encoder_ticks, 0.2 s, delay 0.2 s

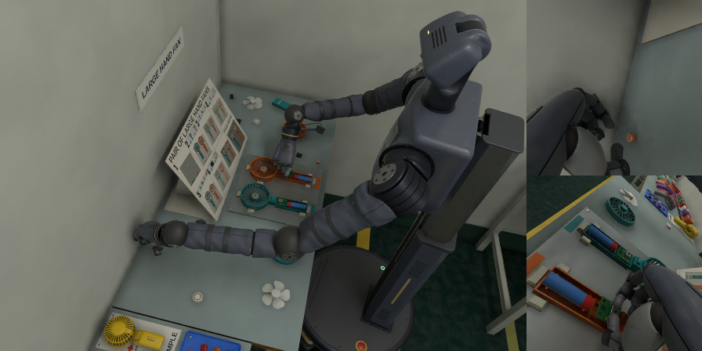R joints 26 31 -47 96 74 -72 -62, 414 -73 26, -1 5 -100, -17 98 5, 2, tips 18 35 106, 19 58 108, 6 45 62, -10 42 56, -22 42 51. L joints 35 15 12 54 27 -53 -62, 688 401 28, 21 27 -94, -86 50 -5, 11, tips 18 -28 106, 18 -65 108, 6 -43 74, -10 -40 66, -21 -39 60. Torso joints 750. Base. Camera 159 880 1169, 22 -61 -76, -91 -40 6
2348,2402,1515,3141,2894,1229,1342,2,18,35,106,19,58,108,6,45,62,-10,42,56,-22,42,51,2450,2218,2187,2660,2358,1447,1339,11,18,-28,106,18,-65,108,6,-43,74,-10,-40,66,-21,-39,60,750,0,0,2048

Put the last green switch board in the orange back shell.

2343,2398,1511,3128,2890,1238,1330,0,18,41,103,20,52,104,6,44,63,-11,42,57,-22,42,51,2455,2216,2185,2592,2379,1504,1301,11,18,-28,106,18,-65,108,6,-43,73,-10,-40,66,-21,-39,59,750,0,0,2048
